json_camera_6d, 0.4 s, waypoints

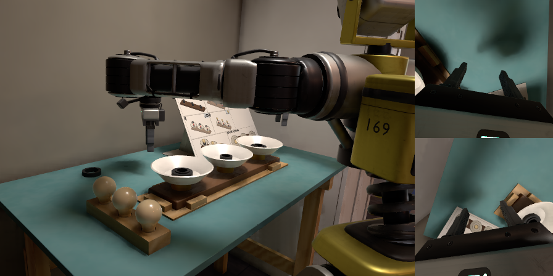R 293 -68 1216, -6 97 25, 8 26 -96, 70. L -184 20 974, -5 97 25, -24 -26 94, 73. Base. Camera 367, 6 -97 -25
{"right": {"position": [0.293, -0.068, 1.216], "rotation": [0.995, 0.033, 0.091, 0.079, 0.256, -0.963], "gripper": 0.070}, "left": {"position": [-0.184, 0.020, 0.974], "rotation": [-0.969, 0.011, -0.246, -0.241, -0.256, 0.936], "gripper": 0.073}, "base": [0.000, 0.000, 0.000]}

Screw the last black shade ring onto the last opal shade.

{"right": {"position": [0.293, -0.068, 1.216], "rotation": [0.995, 0.033, 0.092, 0.080, 0.257, -0.963], "gripper": 0.070}, "left": {"position": [-0.264, 0.045, 0.955], "rotation": [-0.552, 0.178, -0.815, -0.832, -0.186, 0.523], "gripper": 0.076}, "base": [0.000, 0.000, 0.000]}
